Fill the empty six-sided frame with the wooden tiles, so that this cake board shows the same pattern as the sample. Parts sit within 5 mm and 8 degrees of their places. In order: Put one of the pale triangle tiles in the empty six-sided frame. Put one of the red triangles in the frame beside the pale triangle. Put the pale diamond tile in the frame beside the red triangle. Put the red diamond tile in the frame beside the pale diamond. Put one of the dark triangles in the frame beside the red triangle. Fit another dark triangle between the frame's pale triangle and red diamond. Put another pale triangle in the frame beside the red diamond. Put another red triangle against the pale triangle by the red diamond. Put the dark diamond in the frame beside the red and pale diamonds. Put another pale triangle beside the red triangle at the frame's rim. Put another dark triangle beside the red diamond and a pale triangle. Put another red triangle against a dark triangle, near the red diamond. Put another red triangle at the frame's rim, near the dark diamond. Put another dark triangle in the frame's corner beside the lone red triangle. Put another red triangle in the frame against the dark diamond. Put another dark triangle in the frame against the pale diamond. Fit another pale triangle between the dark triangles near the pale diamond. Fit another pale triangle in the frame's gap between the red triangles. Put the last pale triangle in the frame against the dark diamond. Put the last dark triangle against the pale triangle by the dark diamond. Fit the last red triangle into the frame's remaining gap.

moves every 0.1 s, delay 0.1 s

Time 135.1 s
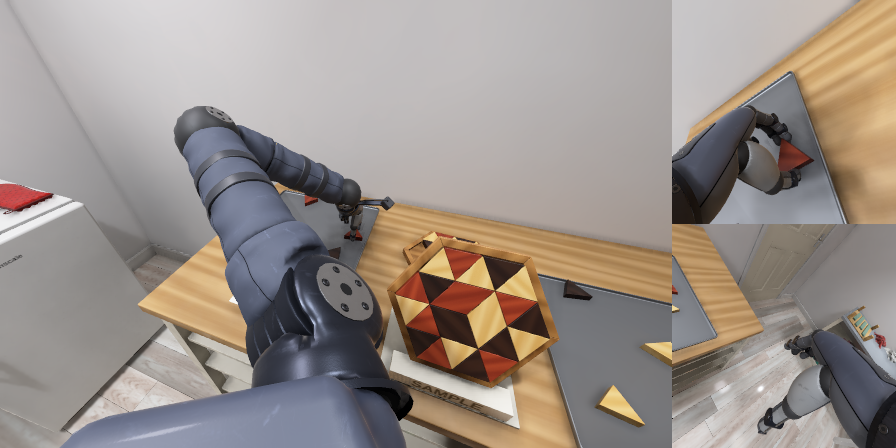C537 R642545201500600500598500518096t515488623i521606624m504606625r487607622l472604602e587545139 L512625406500600500482500402041t515482625i524427626m507426625r490459566l479461560e447533350 E580537

L500498500t501495499i499504499m500502499r500500499l500500499
L500491500t501490498i499506499m500504499r500500497l501500497
L502482499500501500500t501489498
L511472495500502500500t500488498i499507499m500506499r500500497
L523467491500504500500r500500497l501500497
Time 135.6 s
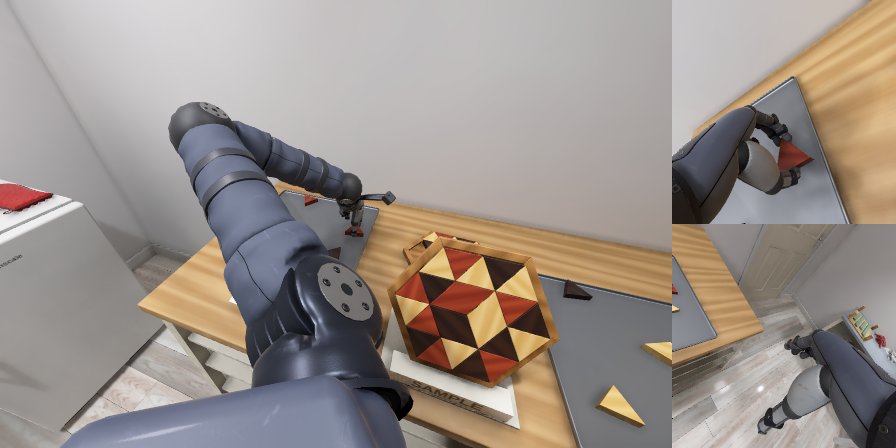C537 R642545201500600500598500518096t515488623i521606624m504606625r487607622l472604602e587545139 L513620406500600500481500402037t515480624i524428626m506427625r490459563l479461557e446531349 E580537

L540475484500505500500m500507498e509505508
L553487480500506500500m500505499r500500497
L559496478500508500500t501492499i499505499m500504499r500500497l500500498
L558500479500508500500t501493499m500503499
L553502480500506500500t501495499i500504499m500502499r500499498l500499499
